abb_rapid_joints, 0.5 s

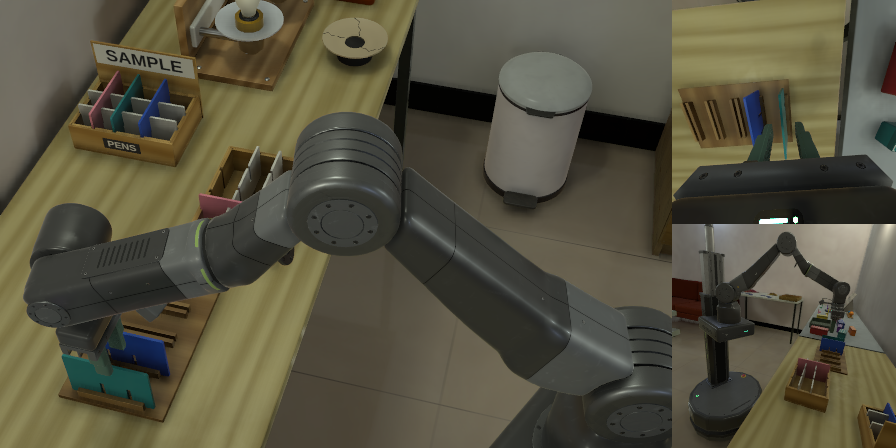R joints -38 56 57 0 67 11, 608 338 128, 0 0 -100, -46 89 0, 31. Torso joints 458. Base. Camera -44 632 1119, 44 -50 -75, -75 -66 1
MoveAbsJ [-37.5,55.9,57.3,-0.2,66.9,10.5], vmax, fine, tool0;
g_MoveTo 31.1;
Set_torso [457.5];
Set_base [0.0,0.0,0.0];

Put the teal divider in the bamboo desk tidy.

MoveAbsJ [-37.3,56.9,57.0,-0.1,66.1,10.3], vmax, fine, tool0;
Set_base [-0.1,-0.1,0.0];
